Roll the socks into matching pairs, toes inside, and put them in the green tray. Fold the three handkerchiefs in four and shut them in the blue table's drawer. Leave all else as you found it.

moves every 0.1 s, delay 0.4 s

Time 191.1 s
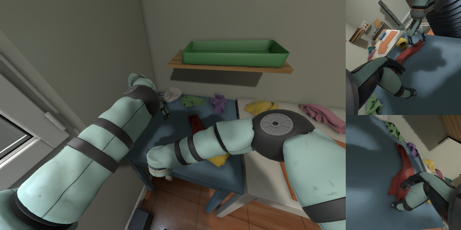C543 R504626314506600506569491572041t513513605i518566605m503566605e546544281 L478604360500600500409500542053t513493605i518428606m503428605e480541307 E517529

R502501499501500499500t501513495i500487496m500492499
Rt500503500i500493499m500496500
R502500499t500501501i500494500m500497501
R502501500500500499500t499500501i500496500
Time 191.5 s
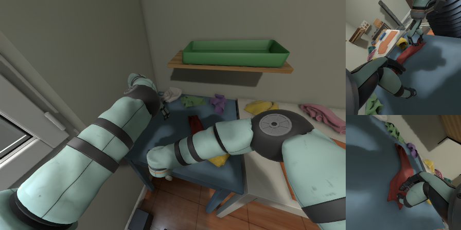C543 R504626314507600507569490572002t515539598i517550602m503555602e546544281 L478604360500600500409500542053t513493605i518428606m503428605e480541306 E517529

R502501500501500499500t499500501
R502501500t499499502i500498500m500498501
Rt499500501i500498500
R502501501t500506498i500495498m500496499
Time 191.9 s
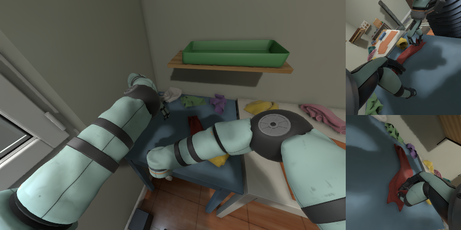C543 R505626314508599508569488572001t515537600i517548603m503552603e545544281 L478604360500600500409500542053t513493605i518428606m503428605e480541307 E517529

R502502501501500499500t501509497i500493498m500495499
R503502500t501515493i499489496m501493498
Rt502518491i499487494m501493497
R502502501t502521489i499485493m501492497
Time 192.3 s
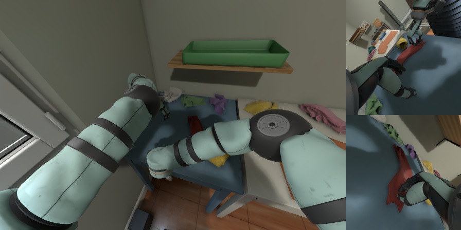C543 R505626315509599509568487572001t514535602i518547604m503550604e545544281 L478604360500600500409500542053t513493605i518428606m503428605e480541307 E517529

R503502501501500499500i499485493
Rt502521489
R502502500t503522489i499484493m500493497
hold
